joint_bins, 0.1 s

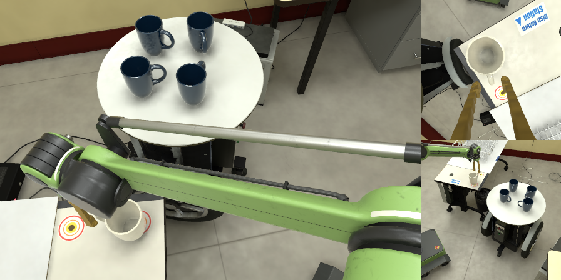R joints -10 48 113 1 89 -12, 929 159 831, 0 1 -100, -37 93 1, 50. Torso joints 125. Camera 545 218 1608, 29 -41 -86, -83 -55 -1

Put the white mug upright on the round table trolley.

128 130 131 128 128 128 134 128
